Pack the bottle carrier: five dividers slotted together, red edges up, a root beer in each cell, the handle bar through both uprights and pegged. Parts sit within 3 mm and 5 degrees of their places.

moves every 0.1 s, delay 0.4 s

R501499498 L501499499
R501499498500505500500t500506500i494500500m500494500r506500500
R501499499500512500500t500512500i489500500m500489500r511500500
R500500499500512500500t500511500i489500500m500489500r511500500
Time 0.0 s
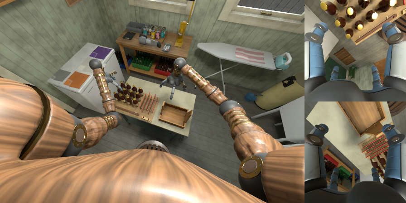C562 R548694388500600500402500518195t500390679i609500679m500609679r391500679e613632306 L399700391500600500598500482195t500610679i610500679m500390679r390500679e436664299

Rt500508500i489500500m500489500r511500500 L500499498
Rt500505500i489500500m500489500r511500500
Rt500505500i489500500m500489500r511500500
Rt500506500i489500500m500489500r511500500
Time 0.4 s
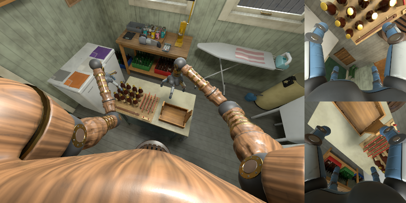C562 R548694388500600500405500530178t500401679i599500679m500599679r401500679e611633305 L399700391500600500598500482195t500610679i610500679m500390679r390500679e436663299

Rt500507500i489500500m500489500r511500500
R501499498t500508500i489500500m500489500r511500500
R501498497t500508500i489500500m500489500r511500500
Rt500509500i489500500m500489500r511500500
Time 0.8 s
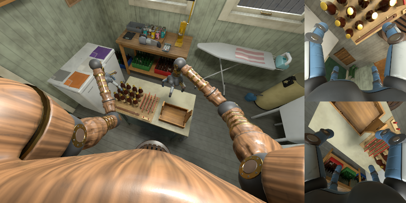C562 R548694388500600500405500531157t500409679i586500679m500586679r414500679e611633305 L399700391500600500598500482195t500610679i610500679m500390679r390500679e436663299

R501499498t500509500i489500500m500489500r511500500
Rt500509500i488500500m500488500r512500500
Rt500509500i488500500m500488500r512500500
Rt500510500i488500500m500488500r512500500
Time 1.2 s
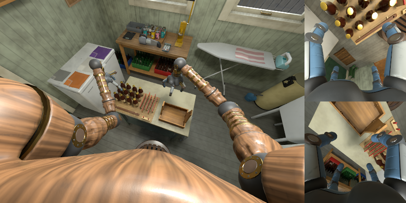C562 R548694387500600500405500531137t500418679i574500679m500574679r426500679e611633305 L399700391500600500598500482195t500610679i610500679m500390679r390500679e436663299

Rt500511500i488500500m500488500r512500500
Rt500512500i494500500m500494500r506500500
Rt500512500i495500500m500495500r505500500
Rt500505499i497500499m500497499r503500499
